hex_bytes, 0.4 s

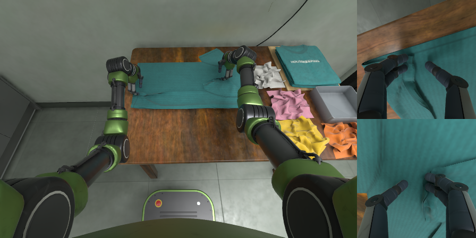R 260 711 713, -7 99 16, 38 17 -91, 32, tips 0 -25 146, 12 24 147, -12 24 147. L -226 709 596, 0 100 0, 37 0 93, 33, tips 0 25 145, 12 -24 146, -12 -24 146. Base. Head 0 60. Camera 738, 0 87 50, 100 0 0

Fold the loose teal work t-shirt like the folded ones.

82E7947AC86A801801BE880080080080080080080080080084F8CA79D800800800BD0800800800800800800800800800800800800800800
